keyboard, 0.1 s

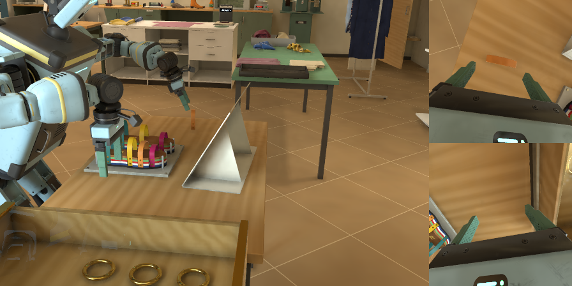R -270 471 1072, 0 100 0, -13 0 -99, 101. L -114 530 1884, 40 92 2, 4 1 -100, 104. Base. Camera 636, 1 35 93, 100 -2 0

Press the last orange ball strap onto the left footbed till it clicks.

L> a3 f1 s1 j5
